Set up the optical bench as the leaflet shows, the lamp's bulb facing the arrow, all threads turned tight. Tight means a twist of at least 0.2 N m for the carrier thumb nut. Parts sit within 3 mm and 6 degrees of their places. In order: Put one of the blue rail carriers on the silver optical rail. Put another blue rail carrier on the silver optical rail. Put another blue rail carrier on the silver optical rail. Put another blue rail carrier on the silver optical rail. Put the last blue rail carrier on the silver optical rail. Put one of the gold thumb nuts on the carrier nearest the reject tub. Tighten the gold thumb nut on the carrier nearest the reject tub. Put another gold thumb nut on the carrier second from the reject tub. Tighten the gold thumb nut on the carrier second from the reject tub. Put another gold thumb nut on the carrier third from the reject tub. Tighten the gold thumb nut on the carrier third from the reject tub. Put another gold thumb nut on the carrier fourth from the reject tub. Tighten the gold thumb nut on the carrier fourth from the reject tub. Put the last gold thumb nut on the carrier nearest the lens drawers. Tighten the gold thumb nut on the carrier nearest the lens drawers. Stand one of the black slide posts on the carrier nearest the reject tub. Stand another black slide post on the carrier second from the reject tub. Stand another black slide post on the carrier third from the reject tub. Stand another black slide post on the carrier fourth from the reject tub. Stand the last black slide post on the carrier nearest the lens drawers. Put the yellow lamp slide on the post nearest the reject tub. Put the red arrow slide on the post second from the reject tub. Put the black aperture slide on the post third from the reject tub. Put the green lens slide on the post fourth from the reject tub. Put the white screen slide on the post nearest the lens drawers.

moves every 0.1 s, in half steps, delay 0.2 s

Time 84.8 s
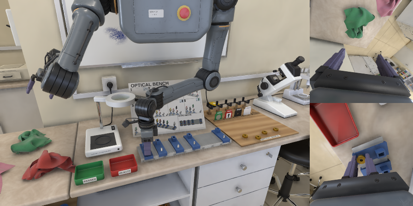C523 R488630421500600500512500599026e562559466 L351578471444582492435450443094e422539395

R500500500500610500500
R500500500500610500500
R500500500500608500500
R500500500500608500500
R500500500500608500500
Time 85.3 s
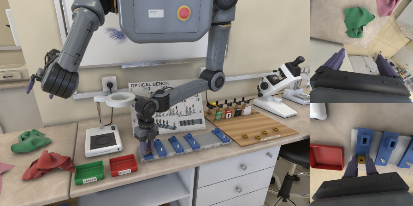C523 R488630421500600500592500539026e566560464 L351578471444582492435450443094e422539395

R500500500500608500500
R500500500500608500500e500500477
R500500500500608500500
R500500500500608500500
R500500500500608500500
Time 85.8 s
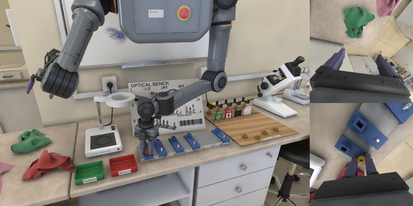C523 R488630421500600500580500440026e566560459 L351578471444582492435450443094e422539395

R500500500500608500500
R500500500500608500500e493496459
R500500500500608500500
R500500500500610500500
R500500500500608500500
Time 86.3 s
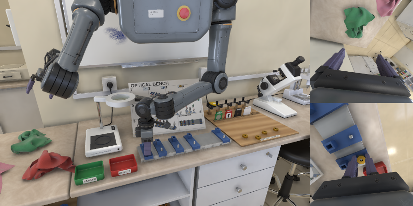C523 R488630421500600500488500401026e564559450 L351578471444582492435450443094e422539395

R500500500500608500500
R500500500500610500500
R500500500500608500500
R500500500499608502500
R500500500499606502500
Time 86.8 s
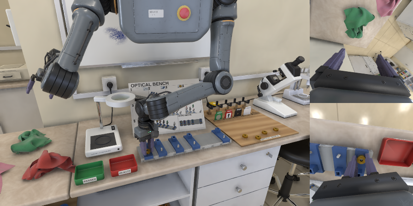C523 R488630421500600500408500461026e563553432 L351578471444582492435450443094e422539395

R500500500500592500500e497476451
R500500500500572500510
R500500500500542500509
hold
hold
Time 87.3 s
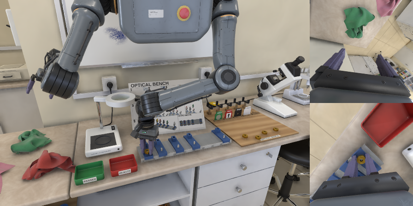C523 R488630421500600500406500535026e562547419 L351578471444582492435450443094e422539395

hold
hold
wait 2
R500500500500468500500
R500500500500434500500e506520537
R499500502500410500500
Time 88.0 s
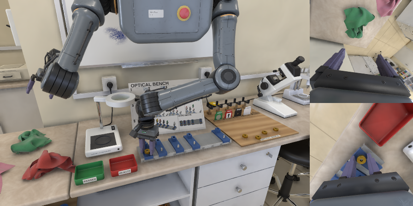C523 R488630421500600500405500532035e562548420 L351578471444582492435450443094e422539395

R499500502498392499500
R500500500498386499500e504530568
R500500500500386500500
R502502501500386500500
R500500500498386499500
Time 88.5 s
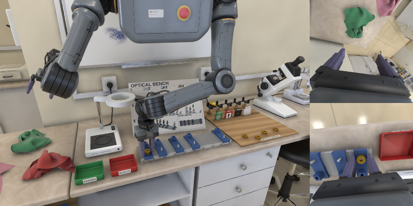C523 R488630421500600500419500442035e563555437 L351578471444582492435450443094e422539395

R500500500498388499500
R500500500500388500500
R500500500500386500500
R500500500498386499500
R500500500498388499500
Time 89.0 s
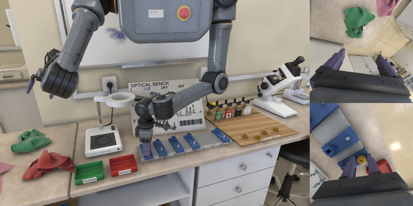C523 R488630421500600501515501401035e564559454 L351578471444582492435450443094e422539395

R498498499498388501500
R500500500498388501500
R500500500500386500500
R498500499500386500500
R498500499498388499500
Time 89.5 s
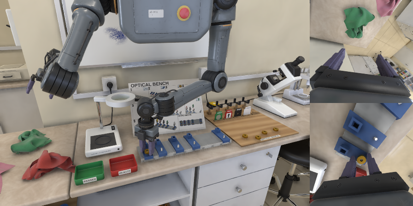C523 R488630421500600500595500468035e566560462 L351578471444582492435450443094e422539395

R500500500498388499500
R501500498498386499500
R500500500500386500500
R500500500500386500500
R500500500498386499500e488500505
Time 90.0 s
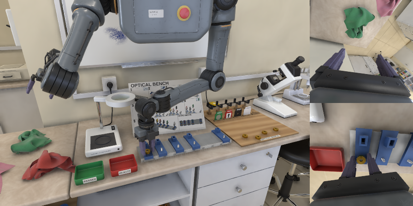C523 R488630421500600500571500570035e564560465 L351578471444582492435450443094e422539395

R501500498498388499500
R501500498498388499500
R498500501500390500500
R498500501500404500500
R500500500500424500466e481498503
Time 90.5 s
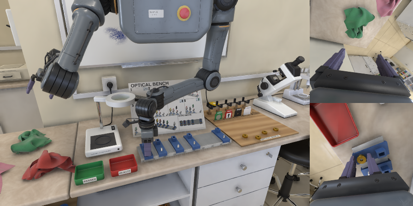C523 R488630421500600500470500596035e558559468 L351578471444582492435450443094e422539395

R502500499500456500500
hold
R500500500
hold
hold
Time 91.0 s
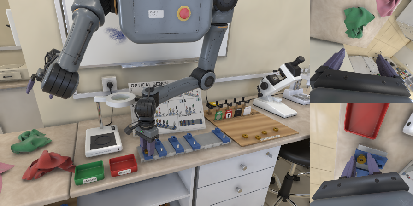C523 R488630421499600500430500571026e555559469 L351578471444582492435450443094e422539395

hold
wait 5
R498500499500532500500
R498500499500566500500
R498500499498592499500
R498500499498606499500
